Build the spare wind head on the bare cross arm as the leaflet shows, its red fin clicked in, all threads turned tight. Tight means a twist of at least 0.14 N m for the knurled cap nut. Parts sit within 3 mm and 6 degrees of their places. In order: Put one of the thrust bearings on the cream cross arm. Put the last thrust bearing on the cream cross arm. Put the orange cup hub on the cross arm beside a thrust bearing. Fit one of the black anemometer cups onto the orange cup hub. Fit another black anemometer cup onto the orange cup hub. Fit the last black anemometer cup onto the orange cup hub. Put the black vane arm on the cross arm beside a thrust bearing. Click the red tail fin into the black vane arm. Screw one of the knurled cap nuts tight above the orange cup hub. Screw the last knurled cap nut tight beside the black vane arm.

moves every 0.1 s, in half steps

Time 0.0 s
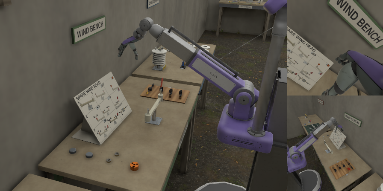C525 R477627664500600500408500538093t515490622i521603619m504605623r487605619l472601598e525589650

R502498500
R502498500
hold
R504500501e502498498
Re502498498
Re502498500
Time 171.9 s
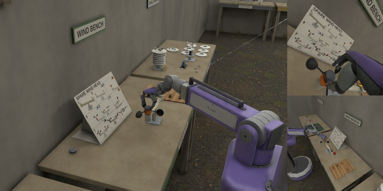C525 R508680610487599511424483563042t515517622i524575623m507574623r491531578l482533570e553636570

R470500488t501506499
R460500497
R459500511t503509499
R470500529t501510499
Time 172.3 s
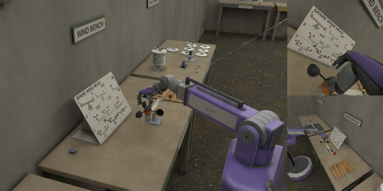C525 R501680609488599511424484563044t518516622i524575623m507574623r491531578l482533570e547636570

R484502540t498510499
R506502542
R522500537t494502500
R535500521t495499500
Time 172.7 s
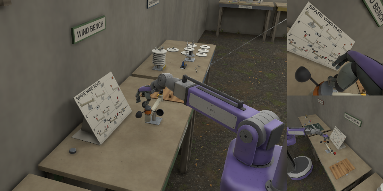C525 R501680617487599511424483563033t517527621i524575623m507574623r491531578l482533570e546636577

R540500505t496496500
R539500487t497494501
R530500473t499492501
R513500462t501491501
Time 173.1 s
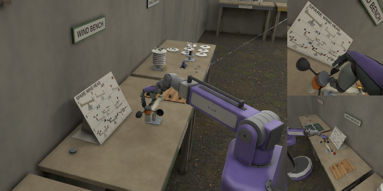C525 R507680616487599511424483563033t512527620i524575623m507574623r491531578l482533570e553636575

R498500459t503490502
R480500466t504491502
R466500475t506493502
R458502494
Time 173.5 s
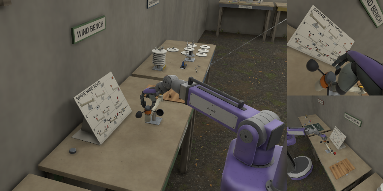C525 R506680609488599511424483563045t511515622i524575623m507574623r491531578l482533570e551636569

R459502511t507500501
R470502529t504503500
R485502538t501506499
R502502541t497508499
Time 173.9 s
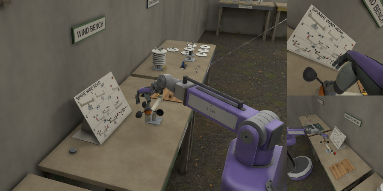C525 R500680612488599510424484563048t524512623i524575623m507574623r491531578l482533570e545636573

R519502538t494509499
R535500529t487508500
R546498513t484501500
R545496490t484494501
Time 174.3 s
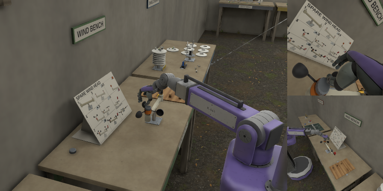C525 R504680618487599511425483564029t521531620i524575623m507574623r491531578l482533570e549636577

R534500472t488489501
R513502462t492487502
R497500461t498491501
R480500468t502494501
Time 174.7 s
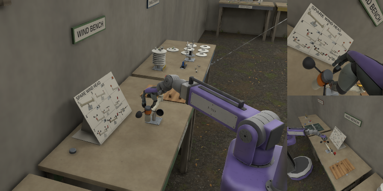C525 R508681611487599511424483563041t508519621i524575623m507574623r491531578l482533570e553637571

R470500478t504497501
R462500495t505500501
R461500511t507503500
R470502529t506506500
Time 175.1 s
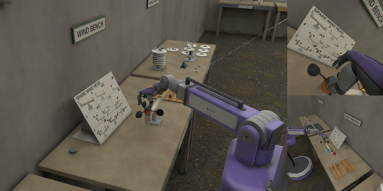C525 R502680609488599511424484563049t515511623i524575623m507574623r491531578l482533570e547636570

R484502542t502509499
R504502543t497509499
R521502541t493509499
R538500527t488505499
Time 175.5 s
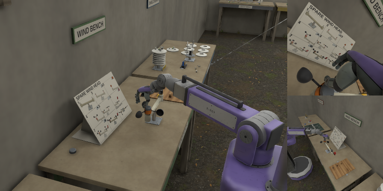C525 R500681616487599510425484564036t527524621i524575623m507574623r491531578l482533570e546637576

R547498511t486499500
R543500488t489494501
R533502474t492490501
R515500464t496491501
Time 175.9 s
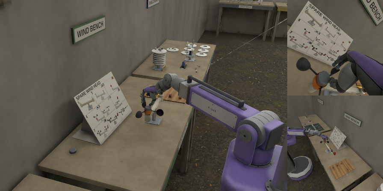C525 R508681615487599511424483563036t510524621i524575623m507574623r491531578l482533570e553637575

R501498464t500493501
R495498475t502495501
Rt504498501
R500500498t505500500
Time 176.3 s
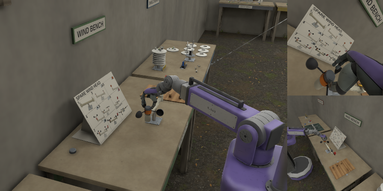C525 R508681610487599511424483563043t511517622i524575623m507574623r491531578l482533570e553637570

Rt504502500
hold
Rt502502500
Rt501503500
Rt501503500
Rt501503500
hold
Rt502503500
hold
R500500500498500500500
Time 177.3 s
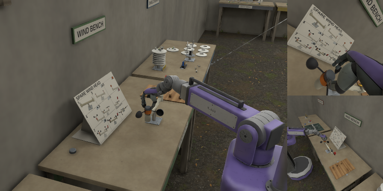C525 R508681610487599511424483563041t515518622i524575623m507574623r491531578l481533570e553637570

R500504498496500491500
R500508498494500480500t502504499
R501510496491502474500
R501510496491502474500
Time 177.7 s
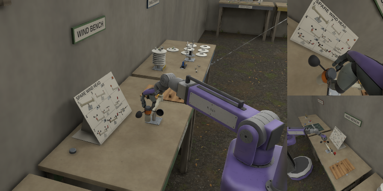C525 R508682609500600506423497564039t516521622i524575623m507574623r491531578l482533570e549635572

R503506496493500482500
R502502498498500491500t500499500
Rt499498500
hold
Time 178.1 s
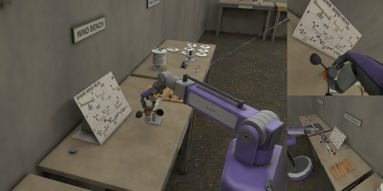C525 R509683609506600504423502564039t516520621i524575623m507574623r491531578l482533570e545634573

Rt499499500
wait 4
Rt500502500i500498500m500497500
Rt500504500i500497500m500496500
Ri500497500m500496500
Rt499503500i500497500m500496500
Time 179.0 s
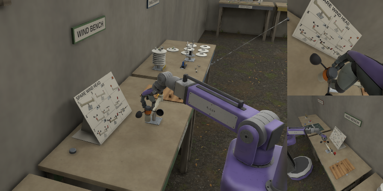C525 R509683609506600504423502564033t516523621i524572623m507570623r491531578l482533570e546634573

R500500500500502500500t499503500i500497500m500496500
Rt500498500i500497500m500496500
Ri500497500m500501500
Ri500499500
R502498498500502500500t501512497i499496499m499494498r500499498l501500499
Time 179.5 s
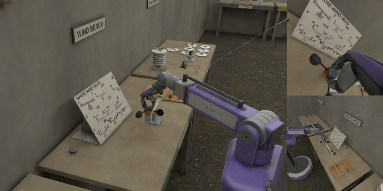C525 R509683609506600504424502565033t515522621i524569623m507570623r491531578l481533570e545634573

R502498498500506500500t502525493i498490498m499487496r500499496l501499497
R502498500500530500500t503528490i498487497m499485494l502499496
R502498500500556500500t502521494i499490498m500488496r500499496l502499496
R502498502500572500500t504523492i499488497m499487495r500499496l502500496
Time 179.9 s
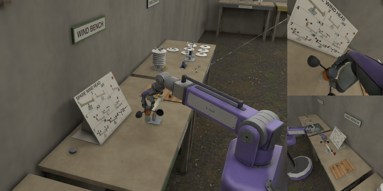C525 R509683609507600502438502578028t513526621i524568623m506568622r492530575l483531566e542634570

R502498502500576500500t506527490i498487497m499485494r500499496l501499496
R502498502502576500500t508530488i498486497m499483493r500499496l501499496
R502498502502572500500r500499496l501499496
R502498500500548500500t510530488r500499496l501500496
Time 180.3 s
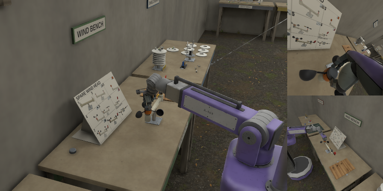C525 R509683609507600499483502598027t509526621i525566622m507568623r492529571l484530561e532634566

R504498501500522500500t513531487r500499496
Rt516531487i497489497r500499496l500500498
hold
R504498501t517531487m498482493r500500497l500500499
Rt518531487r500500497
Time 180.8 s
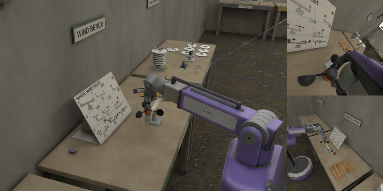C525 R509683609507600499491501600027t507526621i525566622m507568623r492528566l483530557e530634565

hold
Rt519532486i497488497r500501498
hold
hold
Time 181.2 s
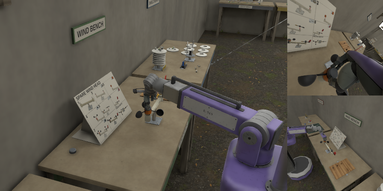C525 R508683609507600499491502600027t515526621i525566623m507568623r492529565l483531557e530634565

R504498501498520500500t511531486i497488496r500500498
R504498501498536500500
R506498501500544500500
R506498501500544500500
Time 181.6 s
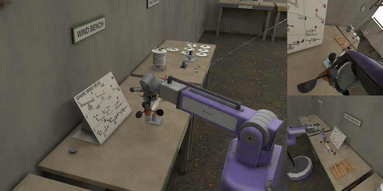C525 R509683609506600497513502599027t514526621i525567622m507568623r492528564l483531556e526634566

R504498501500530500500
hold
R506498501t515531486i496487497
hold
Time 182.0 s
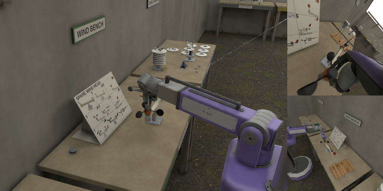C525 R509683609506600497521502598027t514526621i524568622m507567623r492528564l483531556e523634566

hold
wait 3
Rt507517495i498492498m499492497r500500499
R500498502500504500500t500499500i501500500m500499500r500500501
Ri500501500m500501500r499500500
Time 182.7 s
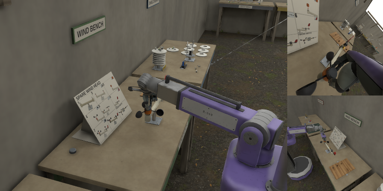C525 R509683609506600497522501597029t513523622i524568623m506567623r493528565l483530557e523634567

R500498500498502500500r500500499
R500486500t502501500i500501500m500501500r500500499
R500474500t501500500i500502500m500501500
R501462496500496500500t501496499i500505500m500505499r500500501
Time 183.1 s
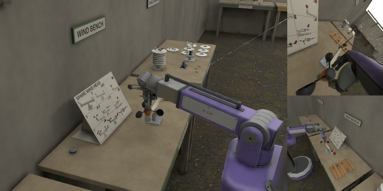C525 R509680609507600496523502597032t515523622i524570623m506569623r493528565l483530557e522632567

R498460491500492500500t500493500i500509500m500508500r499501506l500500506
R488462475500486500500t500495500i500507500l500499507
R479470461500480500500i500503500l499501509
R462478440500474500500m500502500r499502505
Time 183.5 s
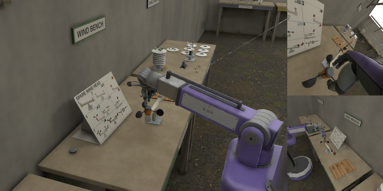C525 R506673604507600497512502599044t514518622i524577623m506576623r492529572l482530564e522626563

R449490427500468500500r500502505l500501504
R436502421500466502500r500501503
R426512419500464502500r500501503l500501502
R421520422500464500500l500501502
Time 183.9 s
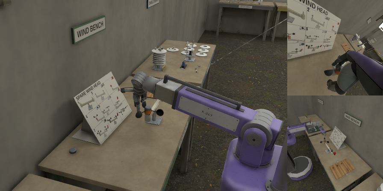C525 R492674588508600499488502599045t514517622i524577623m506577623r492531576l482531567e518626550

R418526428500466500500r500500502l500501502
R415532433498466502500l500501503
R410534438498466502500
R409536444498466502500
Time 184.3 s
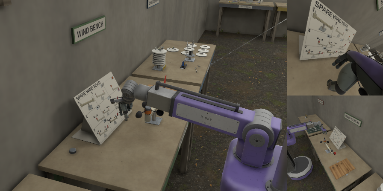C525 R475681575508600501465502594045t514517622i524577623m506577623r492531578l482532570e508631540

R406538446500468502500
R407540452500468502500
R404542457500468502500
R403542463498468502500
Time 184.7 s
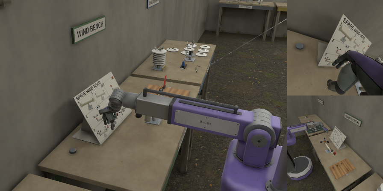C525 R456689565508600503446502584045t514517622i524577623m506577623r492531578l482532570e496637535

R401546465498468502500
R402546471500468502500
R401546477500468502500
R399546483500470502500
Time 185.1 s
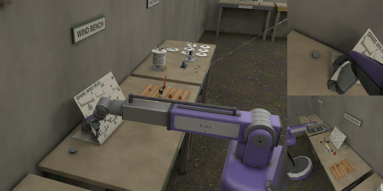C525 R436698560507600504429502570045t514518622i524577623m506577623r492531578l482532570e480645533

R400548489500470502500
R401550494500470502500
R409550499500472502500
R424548504500476502500
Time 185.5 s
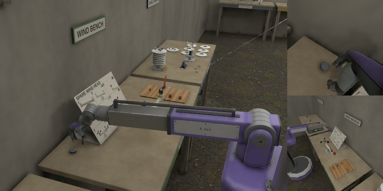C525 R416708558507600505416503555045t514518622i524577623m506577623r492531578l482532570e464654536

R442542507500480502500
R464534509500486502500
R480526506500492502500
R493514505
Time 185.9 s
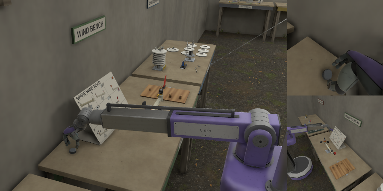C525 R409715559506600506412502547045t514518622i524577623m506577623r492531578l482532570e457660539

hold
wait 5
R504496501
hold
hold
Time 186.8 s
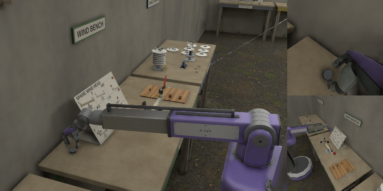C525 R409715559505600506412502547045t514518622i524577623m506577623r492531578l482532570e457661539

hold
R502506502
R500516502498498502500
R500524502
R502526500
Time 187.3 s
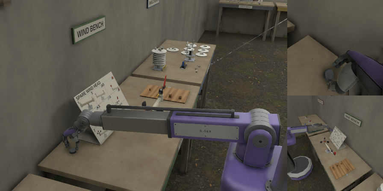C525 R409718560505600505411502546045t514518622i524577623m506577623r492531578l482532570e457664540

R502522500
R502514500
R502508500
hold
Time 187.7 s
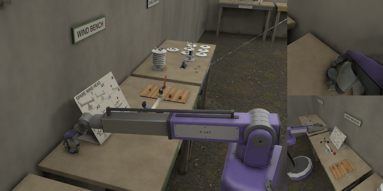C525 R409722559505600505411502546045t514518622i524577623m506577623r492531578l482532570e457667540

hold
hold
Rt501503500i500497500m500497500
Rt501504500i500495500m500495500
Rt500504500
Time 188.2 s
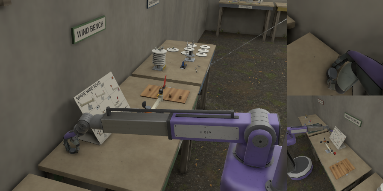C525 R409722559505600505411502546039t515520622i524574623m506574623r492531578l482532570e457667540

Rt500504500i500496500m500495500
R502500500i500497500m500495500
Rt500503500i500497500m500495500
Rt500503500i500497500m500495500
